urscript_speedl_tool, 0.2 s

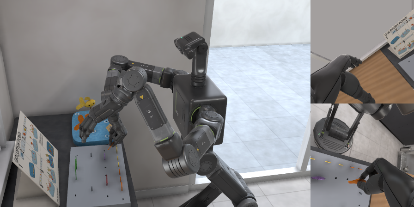R -173 913 1352, -43 88 -18, 88 37 -30, 0, tips 15 40 124, 16 53 126, 7 45 63, -10 42 56, -22 42 51. L -154 607 954, 0 100 0, 98 0 20, 96, tips 15 12 123, 21 -106 124, 4 -106 125, -13 -107 122, -28 -104 102. Base. Camera 1089, 1 46 89, 100 -3 0

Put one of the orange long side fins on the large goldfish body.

speedl(in_tool([0.199, -0.135, 0.003, 0.56, 0.25, 0.18]), a=5) # right
rq_move(255) # right
set_thumb([0.000, 0.000, 0.000]) # right
set_index([0.000, 0.000, 0.000]) # right
set_middle([0.000, 0.000, 0.000]) # right
set_ring([0.000, 0.000, 0.000]) # right
set_little([0.000, 0.000, 0.000]) # right
speedl(in_tool([0.000, 0.000, 0.000, 0.00, 0.00, 0.00]), a=5) # left
rq_move(0) # left
set_thumb([0.000, 0.000, 0.000]) # left
set_index([0.000, 0.000, 0.000]) # left
set_middle([0.000, 0.000, 0.000]) # left
set_ring([0.000, 0.000, 0.000]) # left
set_little([0.000, 0.000, 0.000]) # left
set_base([0.000, 0.000, 0.00])
